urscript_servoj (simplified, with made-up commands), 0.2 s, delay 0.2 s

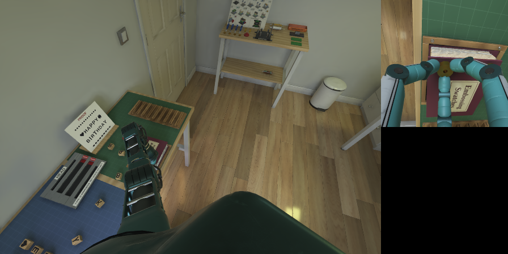R joints 29 41 41 -15 -111 -27, 480 -240 70, 13 -1 -99, 99 -5 13, 18, tips 0 -17 152, 16 9 152, -15 9 152. Torso joints 831. Base. Head -52 52. Camera 77 -59 870, 39 -49 -78, -78 -62 0
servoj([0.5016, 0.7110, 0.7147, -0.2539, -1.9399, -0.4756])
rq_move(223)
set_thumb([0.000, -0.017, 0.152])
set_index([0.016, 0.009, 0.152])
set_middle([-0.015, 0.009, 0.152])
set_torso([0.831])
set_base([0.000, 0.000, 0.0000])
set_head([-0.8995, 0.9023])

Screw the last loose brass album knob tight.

servoj([0.5781, 0.7146, 0.7122, 0.2507, -1.9381, 0.4694])
rq_move(249)
set_thumb([0.000, -0.005, 0.146])
set_index([0.001, 0.000, 0.143])
set_middle([0.000, 0.000, 0.143])
set_base([0.000, 0.000, 0.0001])
